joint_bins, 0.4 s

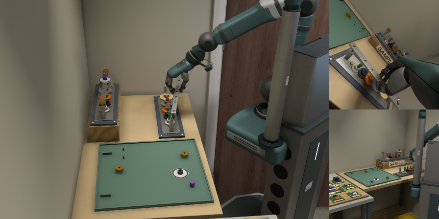R joints -41 -15 137 20 -16, 343 257 926, 13 -10 -99, 59 81 0, 14, tips 14 31 125, 25 62 126, 6 59 126. Torso joints 470. Base. Camera -689 1231 1641, 65 -57 -49, -66 -75 0

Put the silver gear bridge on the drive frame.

128 133 126 123 126 0 128 128 128 128 128 128 128 128 128 128 128 128 128
